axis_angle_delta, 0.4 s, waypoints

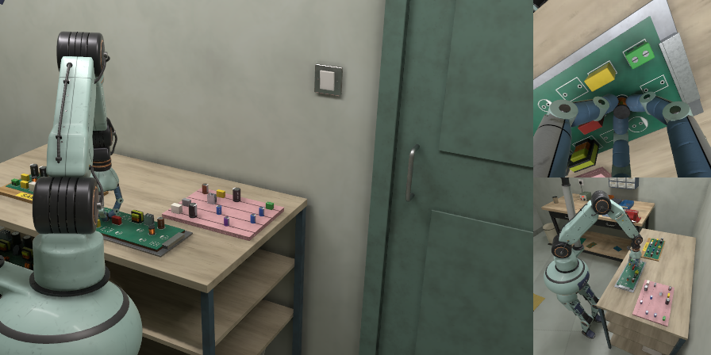R 394 280 32, -1 0 -100, 87 49 0, 11, tips 0 -14 145, 11 7 145, -12 5 145. Base. Camera -924 -955 918, 81 43 -40, 47 -88 1

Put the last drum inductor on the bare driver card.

position: 0.0 0.0 0.3; rotation: -0.47 0.83 0.31 0.3; gripper: 1.1; thumb: 0.0 1.7 -0.9; index: -2.2 -1.3 -1.6; middle: 2.3 -1.2 -1.6
base: 0.0 0.0 0.0
